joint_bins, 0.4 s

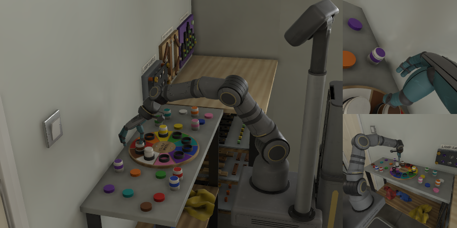R joints -23 28 -39 89 60 48 -70, 588 20 81, 6 4 -100, 87 48 7, 50, tips 13 8 105, 18 70 105, 4 71 105. Torso joints 447. Base. Camera -4 1459 952, 26 -86 -44, -96 -27 -4

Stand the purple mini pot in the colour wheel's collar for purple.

143 151 155 93 144 154 95 158 128 128 128 128 128 128 128 128 128 128 128 128 128
